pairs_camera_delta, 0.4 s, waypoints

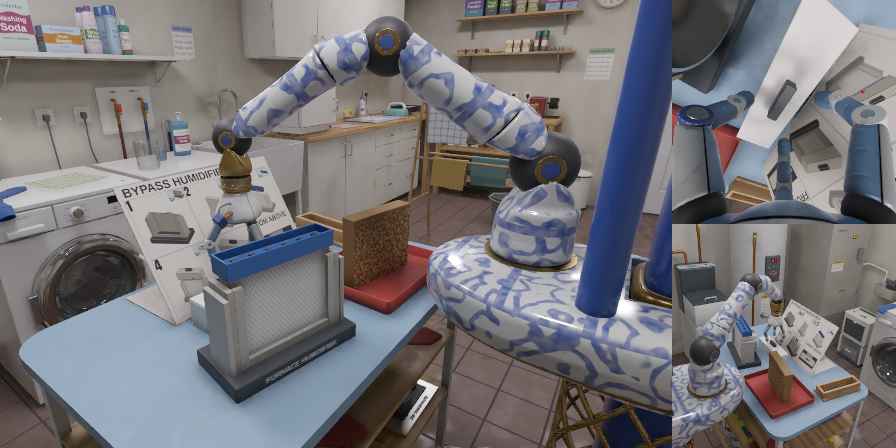R -194 74 862, 1 94 33, -78 -20 60, 76, tips 0 -46 147, 40 23 146, -40 23 146. Base. Camera 1294, -1 -94 -34

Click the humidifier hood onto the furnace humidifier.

position x=-1 y=+30 z=+11 rotation rx=+0.0 ry=+0.4 rz=+0.3 grip=-20 thumb thumb_x=+0 thumb_y=+13 thumb_z=-1 index index_x=-12 index_y=-7 index_z=-1 middle middle_x=+12 middle_y=-7 middle_z=-1 | base forward=+0 left=+0 turn_left=+0.0
